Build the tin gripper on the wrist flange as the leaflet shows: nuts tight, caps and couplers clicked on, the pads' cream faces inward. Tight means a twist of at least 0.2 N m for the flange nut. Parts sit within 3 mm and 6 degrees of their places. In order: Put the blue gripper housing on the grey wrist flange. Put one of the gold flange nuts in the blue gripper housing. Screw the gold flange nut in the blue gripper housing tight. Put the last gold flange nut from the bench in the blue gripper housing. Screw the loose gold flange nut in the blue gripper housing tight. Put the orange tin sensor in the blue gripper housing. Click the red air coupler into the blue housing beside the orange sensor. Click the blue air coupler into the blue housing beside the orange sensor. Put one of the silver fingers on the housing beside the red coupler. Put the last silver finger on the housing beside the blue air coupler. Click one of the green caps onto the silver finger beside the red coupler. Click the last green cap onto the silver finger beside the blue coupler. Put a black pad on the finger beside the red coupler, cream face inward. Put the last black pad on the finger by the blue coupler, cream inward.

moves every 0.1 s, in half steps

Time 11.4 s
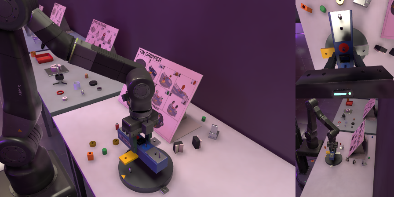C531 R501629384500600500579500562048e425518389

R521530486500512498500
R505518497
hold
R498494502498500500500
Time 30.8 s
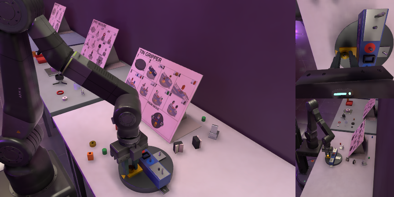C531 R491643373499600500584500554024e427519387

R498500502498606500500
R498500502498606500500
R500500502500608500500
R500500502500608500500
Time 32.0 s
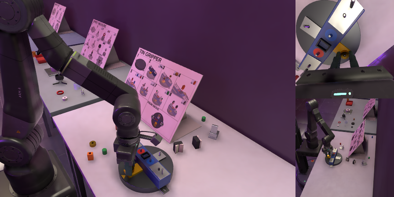C531 R491643373500600500472500404024e427519387

R500500500500608500500
R500500500498608500500
R500500500500606500500
R500500500500606500500
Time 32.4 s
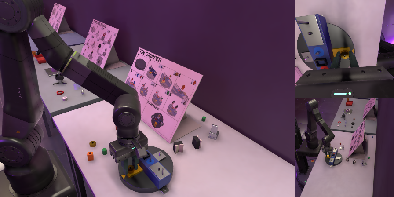C531 R491643374500600500411500454024e427519387

R500500500498606500500
R500500500500606500500
R500500500500608500500
R498500500500608502500
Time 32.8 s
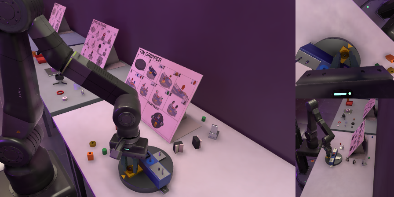C531 R491643374500600500405500533024e427519387

R498500500500606502500
R498500500500606500500
R498500500500606500500
R498500500500600502500
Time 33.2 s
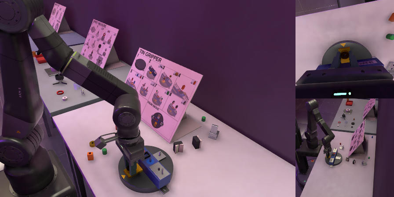C531 R491643373500600500457500590024e427519387

R498500500500562502500
R498500500500522500500
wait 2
R498500500500500500514
R498500500500500500509
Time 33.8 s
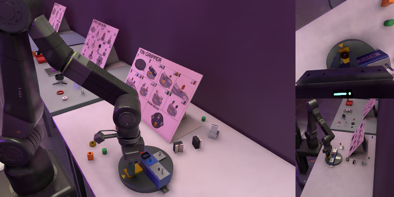C531 R491643373500600500475500597024e427519387

hold
hold
hold
hold
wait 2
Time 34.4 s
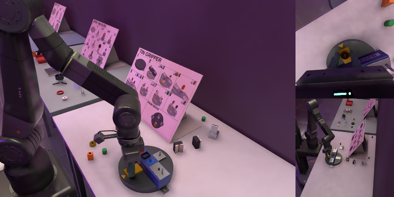C531 R491643373500600500475500597033e427519387

R500498502500492500500
R500498502500454500500
R498500500500416500500
R498500500500398500500
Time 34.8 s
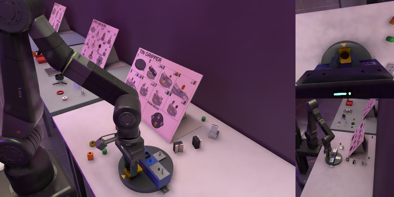C531 R491643373500600500437499577033e428519387

R498500500500394500500
R500500502500392500500
R500498502500392500500
R498498500500394500500
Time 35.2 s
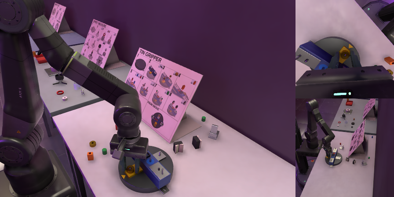C531 R491643373499600500400499507033e428519387

R498500500500394500500
R498500500500394500500
R498498502502394500500
R498498502502394500500
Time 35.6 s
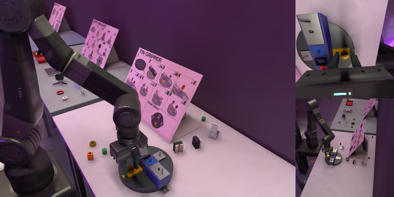C531 R491643373499600500426500433033e427519387

R500500500500392500500
R500500500500392500500
R500500502500394500500
R498498502500394500500
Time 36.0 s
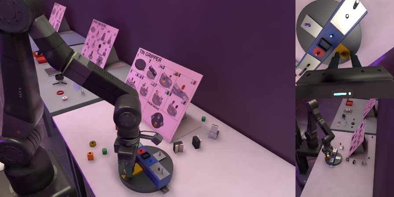C531 R491643373500600500497500400033e428519387

R498498500500394500500
R498500500500394500500
R500500500500392500500
R500500502500392500500
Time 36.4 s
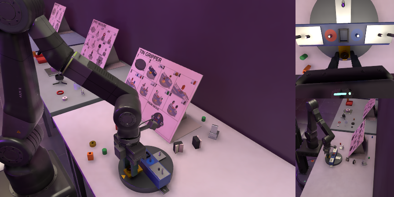C531 R491643373499600500571500429033e428519387

R498498502500394500500
R498498500500394500500
R498498500500394500500
R498500500500394500500
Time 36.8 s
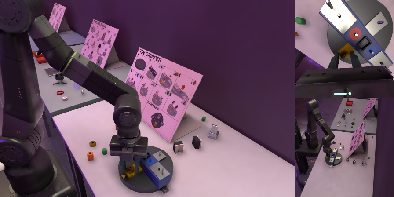C531 R491643373499600500600501501033e428519387

R498500502502392500500
R500500502502392500500
R500500500500394500500
R500498500500394498500
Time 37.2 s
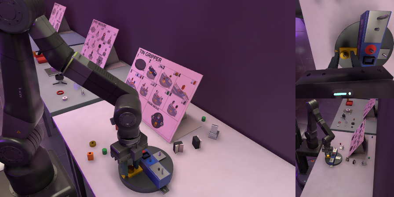C531 R491643373499600500568501574033e428519387

R498498502500400498500
R498498500500438500500
R498500500
R500500500500498500500
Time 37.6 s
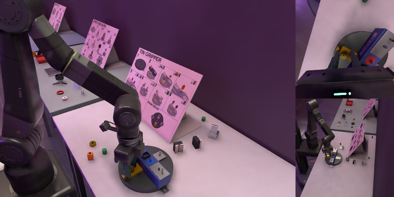C531 R491643373500600500536500593033e428519387

hold
R498498502500500500467
hold
hold
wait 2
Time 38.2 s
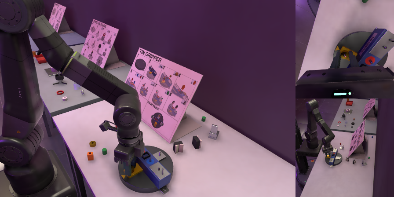C531 R491643373499600500536500593025e427519387

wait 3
R500500500500508500500
R500500500500544500500
R500500500500584500500
R500500500500604500500
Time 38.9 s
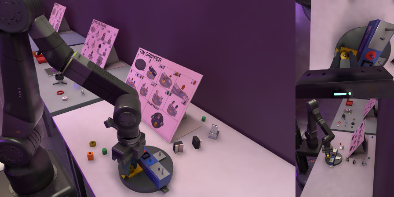C531 R491643373499600500564500577025e428519387

R500500500498608500500
R500500500498606500500
R500500500500606500500
R500500500500608500500
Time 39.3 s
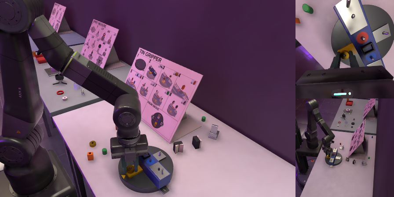C531 R491643373500600500600500507025e428519387

R500500500500608500500
R500500500498606500500
R500500500498606500500
R500500500500606500500
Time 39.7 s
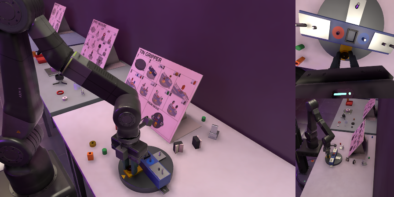C531 R491643373500600500574500432025e428519387

R500500500500606500500
R500500500500608500500
R500500500500608500500
R500500500500606500500
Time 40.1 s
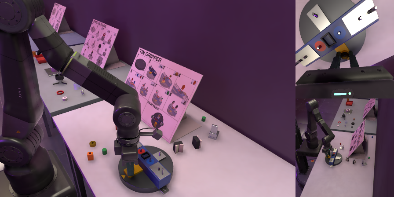C531 R491643373500600500502500400025e428519387

R500500500500606500500
R500500500500608500500
R500500500498608500500
R500500500498606500500
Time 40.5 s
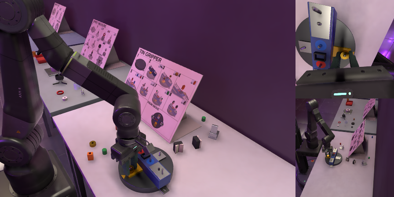C531 R491643373500600500429500430025e428519387

R500500500500606500500
R500500500500606500500
R500500500500606500500
R500500500500608500500
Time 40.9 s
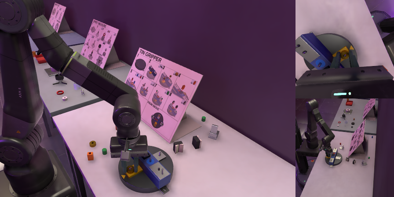C531 R491643373500600500400500502025e427519387

R500500500500608500500
R500500500500606500500
R500500500500606502500
R500500500500606502500
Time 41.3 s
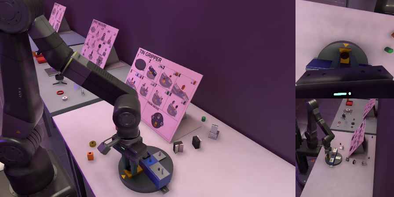C531 R491643373500600500433500574025e428519387

R500500500500600500500
R500500500500562500500
R500500500500522500500
hold
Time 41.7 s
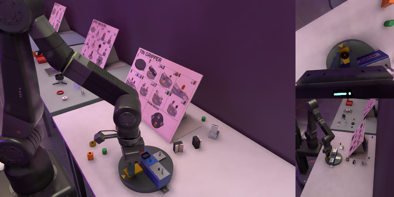C531 R491643373499600500475500597025e428519387

hold
R500500500500498500514
R500500500500498500508
hold
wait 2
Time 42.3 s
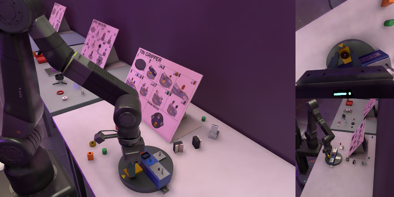C531 R491643373499600500475500597035e428519387

hold
hold
hold
R498500502500494500500
R498500502500456500500
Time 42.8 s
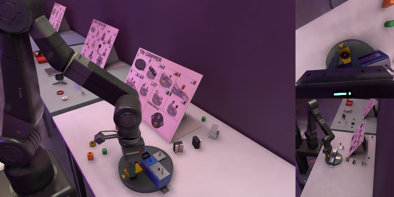C531 R491644373499600500469499595033e428519387

R498498500500414498500
R498498500500396498500
R498500502500394500500
R500500502500394500500
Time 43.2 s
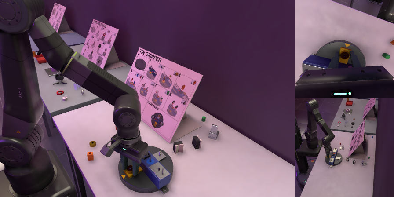C531 R491644373500600500411500546033e428519387

R500498500500394500500
R498498500500392500500
R498500500500392500500
R498500502500394500500
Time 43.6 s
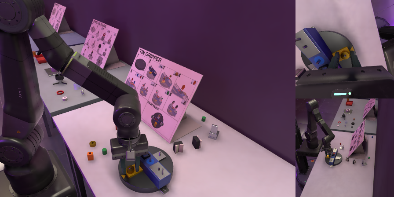C531 R491644373500600500405500467033e428519387

R498500502500394500500
R498498500500394500500
R500498500500394500500
R500500500500392500500
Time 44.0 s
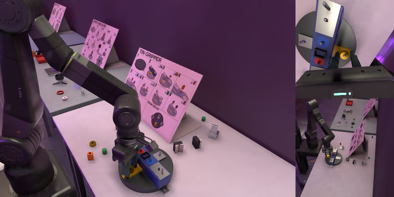C531 R491643373500600500458500409033e428519387

R498500502500392500500
R498500502500394500500
R500498502500394500500
R500498500500394500500
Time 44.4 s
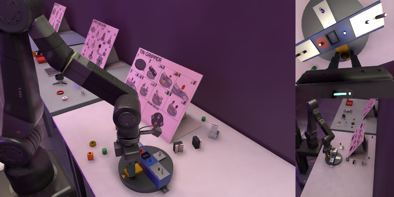C531 R491643373500600500537500407033e428519387

R498500500500392500500
R498500500500392500500
R498500500500394500500
R498498502500394500500
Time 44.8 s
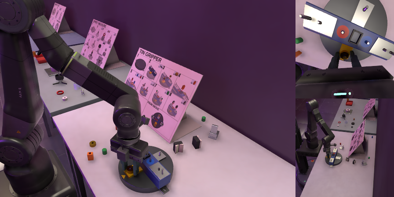C531 R491644373500600500593500462033e428519387

R498498502500394500500
R500498500500394500500
R500500500500392500500
R498500502500392500500
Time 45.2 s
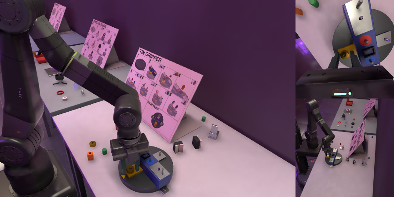C531 R491644373499600500591501541033e428519387

R498500502500394500500
R500498500500394500500
R500498500500400500500
R498500500500438500500
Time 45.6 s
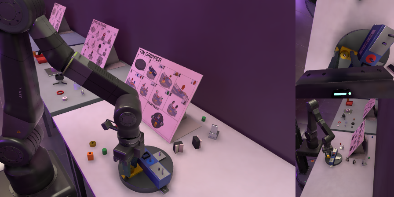C531 R491643373499600500539501592033e428519387

R498500502500478498500
hold
hold
R498498500500502500467
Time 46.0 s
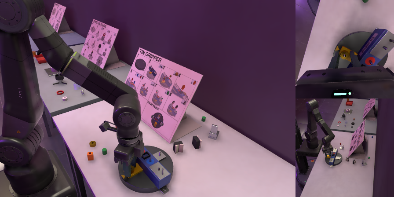C531 R491644373500600500535500594033e428519387

hold
R500500500
hold
hold
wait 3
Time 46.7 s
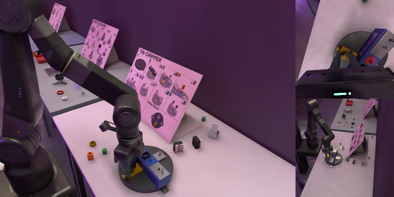C531 R491643373500600500536500593025e428519387

R500500500500506500500
R500500500500544500500
R500500500500586500500
R500500500500604500500
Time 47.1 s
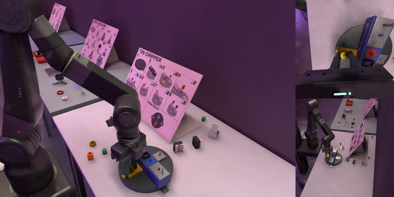C531 R491643373500600500571500570025e428519387

R500500500500606500500
R500500500500608500500
R500500500500608500500
R500500500500608500500
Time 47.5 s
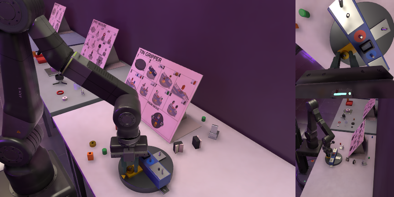C531 R491643373500600500600500497025e428519387

R500500500500608500500
R500500500500606500500
R500500500500606500500
R500500500500608500500
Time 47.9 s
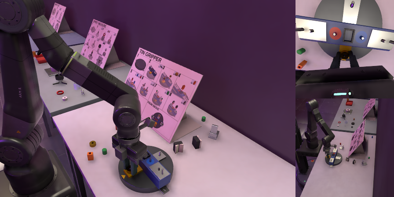C531 R491644373500600500567500426025e428519387

R500500500500608500500
R500500500500608500500
R500500500500608500500
R500500500500608500500
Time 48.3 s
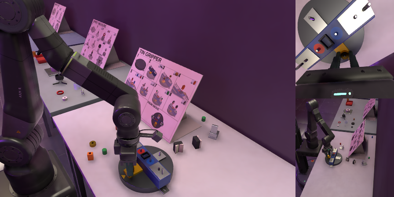C531 R491644373500600500492500400025e428519387

R500500500500606500500
R500500500500606502500
R500500500500608502500
R500500500498608500500
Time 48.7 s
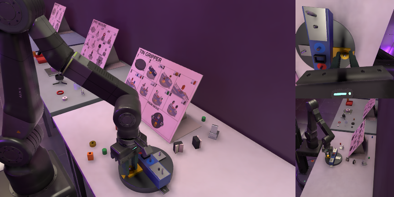C531 R491644373500600501422500437025e428519387

R500500500498606500500
R500500500498606500500
R500500500500608500500
R500500500500608500500
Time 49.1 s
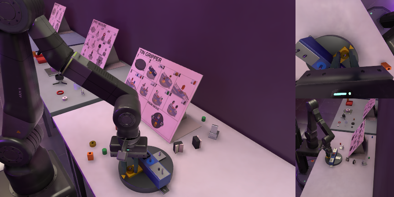C531 R491644373500600500401500513025e428519387

R500500500500606500500
R500500500500606500500
R500500500500608500500
R500500500500608500500
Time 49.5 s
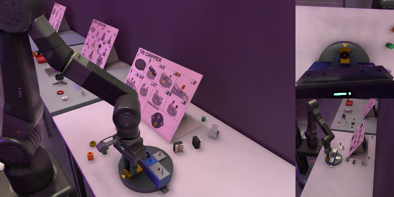C531 R491644373500600500441500581025e428519387

R500500500500600502500
R500500500500562502500
hold
hold
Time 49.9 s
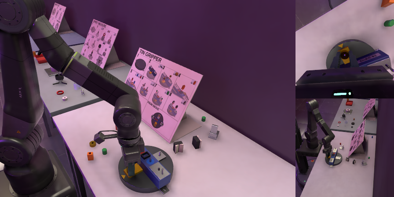C531 R491644373499600500475500597025e428519387

hold
R500500500500500500514
R500500500500500500508
hold
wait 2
